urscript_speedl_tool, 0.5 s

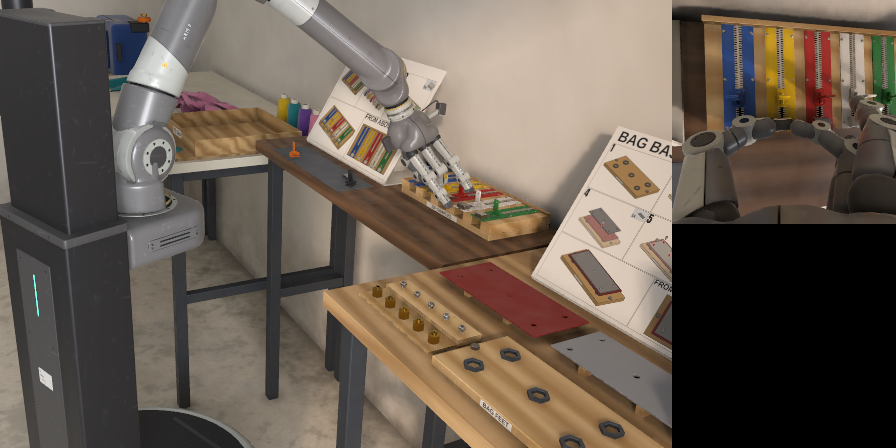R 236 505 1549, 46 88 9, 40 -12 -91, 17, tips 0 -22 158, 30 94 176, 0 18 160, -30 102 174. Camera 1406, 2 37 93, 100 -5 0

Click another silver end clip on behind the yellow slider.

speedl(in_tool([-0.007, -0.001, 0.014, 0.00, 0.00, 0.00]), a=5)
rq_move(252)
set_thumb([0.000, 0.000, 0.000])
set_index([0.000, 0.000, 0.000])
set_middle([0.000, 0.000, 0.000])
set_ring([0.000, 0.000, 0.000])
